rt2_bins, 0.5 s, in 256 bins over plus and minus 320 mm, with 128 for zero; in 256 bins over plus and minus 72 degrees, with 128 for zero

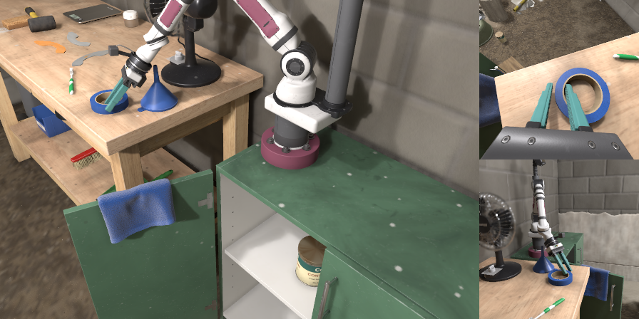R 332 -427 908, 58 -29 -76, -45 -89 0, 26. Camera 816 633 1540, -55 -57 -60, -73 69 1

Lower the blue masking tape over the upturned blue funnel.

0 127 129 134 128 128 128 254
